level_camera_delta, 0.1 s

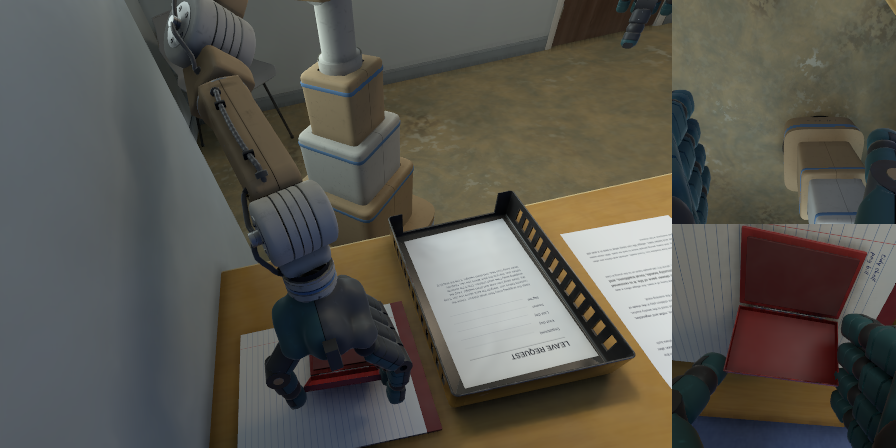R -67 523 186, 6 97 -25, 96 1 27, 105, tips 0 -68 180, 43 63 183, 14 63 183, -14 63 183, -43 63 183. L 615 375 865, 0 100 0, -58 0 -81, 156, tips 0 97 180, 43 -93 183, 14 -93 183, -14 -93 183, -43 -93 183. Camera 598, -11 73 67, 99 14 0

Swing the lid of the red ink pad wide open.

R500501499500500500497t500502500i500499500m500499500r500499500l500499500 L500500500500500500500
